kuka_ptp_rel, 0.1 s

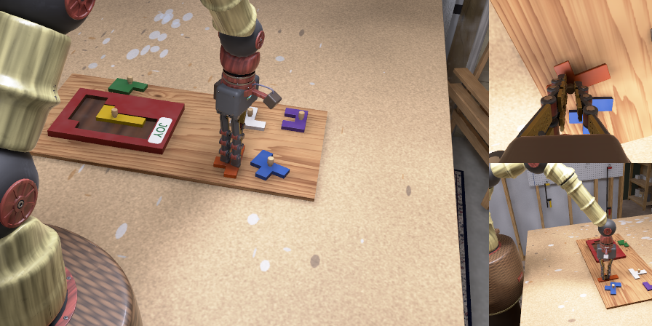R joints -4 36 33 75 -1 36 -87, 681 26 45, 0 0 -100, 100 2 0, 12. Torso joints 416. Base. Camera -283 -512 864, 70 37 -61, 51 -86 6

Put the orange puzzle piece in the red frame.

PTP_REL {A1 0.01, A2 -0.11, A3 -0.02, A4 0.06, A5 0.00, A6 0.07, A7 -0.01}
GRIP(0.0)
